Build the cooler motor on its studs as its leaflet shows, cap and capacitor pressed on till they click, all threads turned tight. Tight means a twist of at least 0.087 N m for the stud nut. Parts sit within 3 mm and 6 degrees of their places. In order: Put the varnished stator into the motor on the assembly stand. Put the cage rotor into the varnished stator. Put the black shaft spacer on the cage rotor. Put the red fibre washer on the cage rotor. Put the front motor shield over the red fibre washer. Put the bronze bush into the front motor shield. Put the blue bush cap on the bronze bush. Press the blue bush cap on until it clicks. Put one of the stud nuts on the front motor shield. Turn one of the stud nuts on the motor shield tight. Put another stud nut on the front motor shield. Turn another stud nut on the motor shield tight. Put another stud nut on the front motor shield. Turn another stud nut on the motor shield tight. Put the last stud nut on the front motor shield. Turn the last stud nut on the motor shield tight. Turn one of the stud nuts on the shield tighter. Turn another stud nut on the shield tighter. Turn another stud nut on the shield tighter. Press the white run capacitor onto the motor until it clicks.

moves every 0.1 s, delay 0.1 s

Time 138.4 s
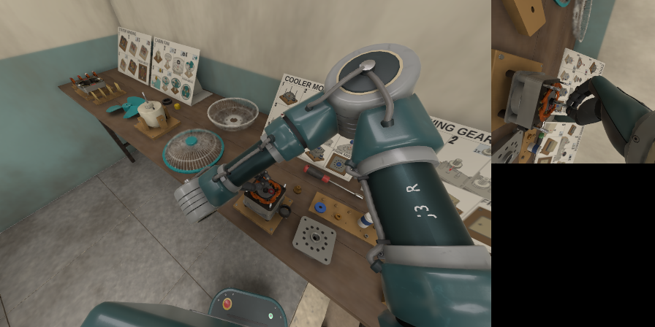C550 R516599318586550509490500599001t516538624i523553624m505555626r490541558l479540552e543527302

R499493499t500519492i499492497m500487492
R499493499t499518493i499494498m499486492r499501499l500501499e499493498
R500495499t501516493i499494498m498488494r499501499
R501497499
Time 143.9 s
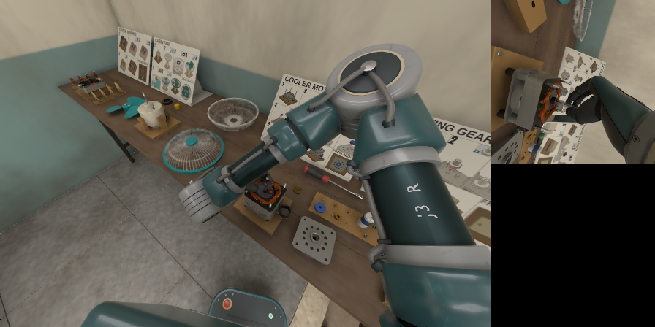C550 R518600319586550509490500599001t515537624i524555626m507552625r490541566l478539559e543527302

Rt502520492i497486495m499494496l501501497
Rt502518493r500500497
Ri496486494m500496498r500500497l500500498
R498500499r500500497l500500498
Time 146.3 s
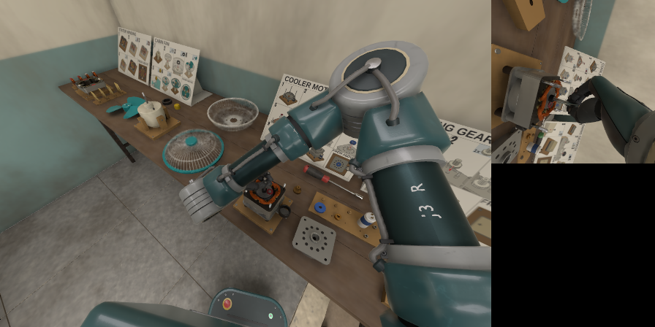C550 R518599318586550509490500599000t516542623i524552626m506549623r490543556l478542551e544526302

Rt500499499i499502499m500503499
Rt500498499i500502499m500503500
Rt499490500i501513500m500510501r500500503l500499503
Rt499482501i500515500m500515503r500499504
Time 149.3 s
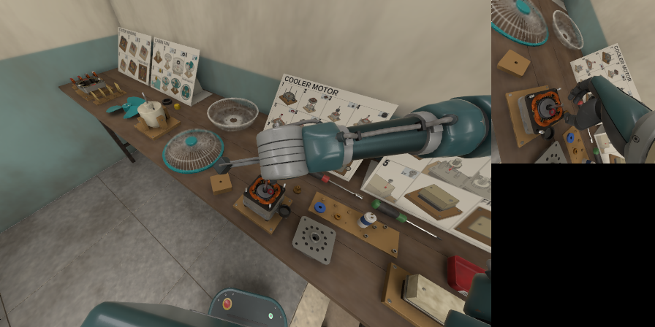C550 R520591319517599502497498600028t515525624i524568625m506568625r490540566l478539559e592525284

R503499499498501512500
R502500500499501508500
R501500499500501504500
R500500499500501502500
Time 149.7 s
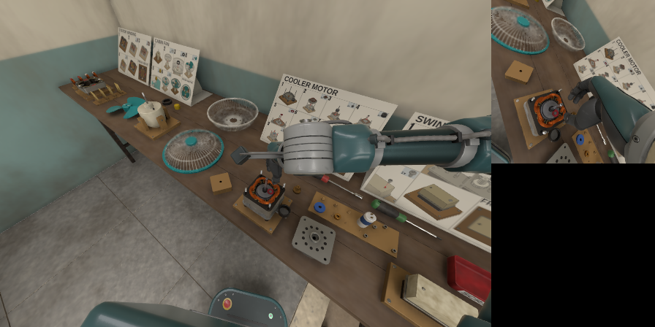C550 R521591318501600500498500600028t515525624i524568625m506568625r490540566l478539559e601530277

hold
hold
Rt500499501i500502501m500499500
Rt500491502i499511503m499491494
Rt499478502i496524502m499478477
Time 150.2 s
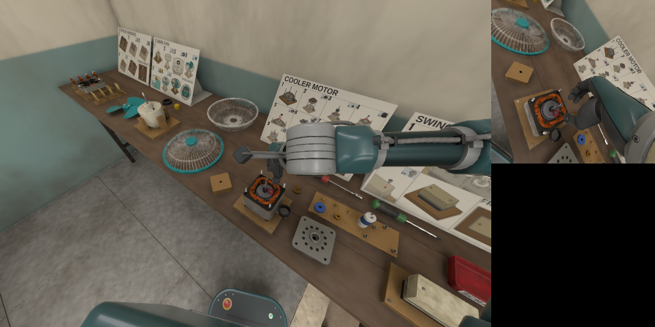C550 R521591318500600500499500600029t515524625i524570626m506568625r490540566l478539559e602531276

Rt500469499i494530498m500478462
Rt500472496i493525495m501488461
Ri495514496m501497473
Rt500492498m500500488
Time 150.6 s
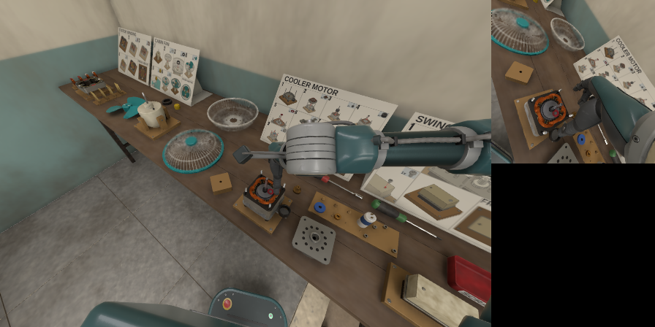C550 R522591318500600500499500600066t515493624i517603625m506544582r490540566l478539559e602531276

Rm500499495
hold
hold
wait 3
R498502499500504500500t500505502i500489502
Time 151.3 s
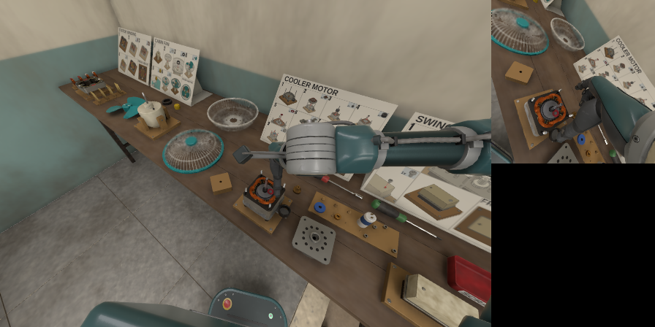C550 R522591318500600500499500600072t515487623i515606624m506543574r490540566l478539559e602531276

R498504498500509500500t500511502i500484502
R498506498500511499500t500511501i500484501
R498506498500512499500t500512500i500488500
R498505498500511500500i500489500
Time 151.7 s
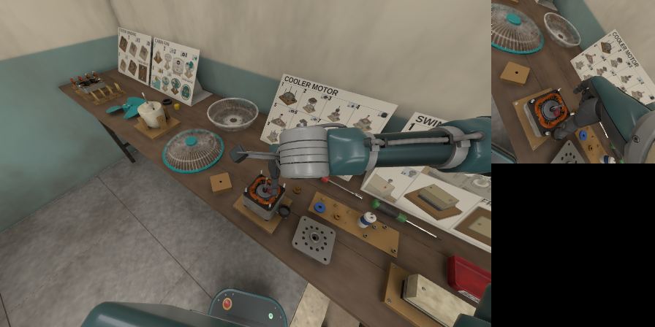C550 R521592318500600500509500600056t515496624i515591626m506543574r490540566l478539559e600531279

R498505498500510500500i500488500
R499505498500507500500t500503499i500488500
R498505499t500508500i500488500
R499505499t500511500i500488500
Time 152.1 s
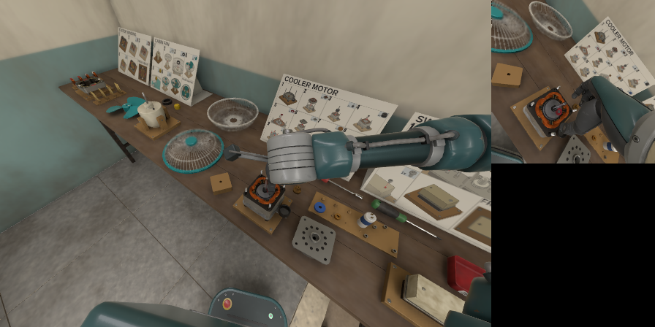C550 R521595318500600500523500597040t515504624i515576626m506543574r490540566l478539559e596532283

R499505499t500510500i500494500
R499505499t500510500i500494500
R498505499t500511500i500497500
R498505499t500512500
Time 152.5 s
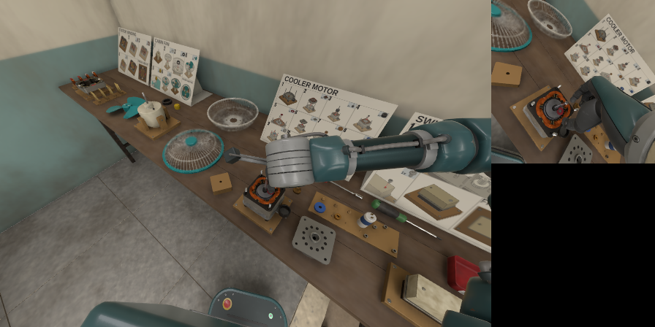C550 R521597318500600500524500597023t515517625i516566626m506543574r490540566l478539559e596533283

R499505499t500502499i500497499e499500500
R499505499t500505499i500493498m500500499r500500499l501500499
R499505499t500504500i499500500m500500501r500500501l501500500
R499507499t500505499i500498499m501500500r500501500
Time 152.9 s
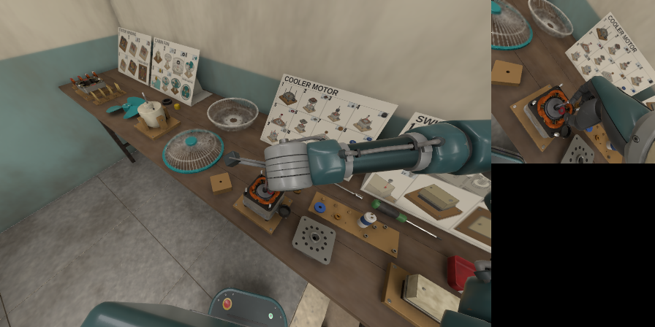C550 R521599317500600500523500597012t515525624i516561625m506543574r490540566l478539559e596534284

R499508500t501508498i501495498m500500498r500501498l500500499
R499508500t500500501i500502500m500501500r499500500l500500501
R499509499t499499501m500500501r500499501
R499510499t499498501i499506502
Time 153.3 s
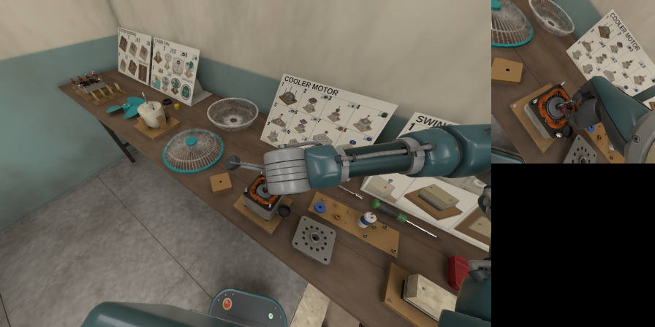C550 R521602318500600500523500597003t516532623i516557623m506543573r490541565l479540559e595536285

R498510499
R498506499
hold
hold
